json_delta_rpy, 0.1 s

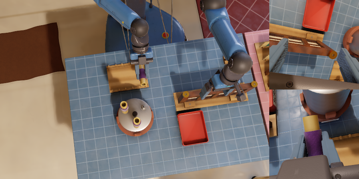R 404 -229 146, 64 -27 -72, -36 -93 3, 30. L 631 -31 266, 16 -28 -95, -29 -93 22, 94. Camera 697 -428 1485, -18 10 -98, 47 88 0

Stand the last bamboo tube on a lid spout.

{"right": {"position": {"x": 3.9, "y": -2.0, "z": 13.4}, "rotation": {"roll": -1.4, "pitch": -3.7, "yaw": -0.4}, "grip": 0.01}}
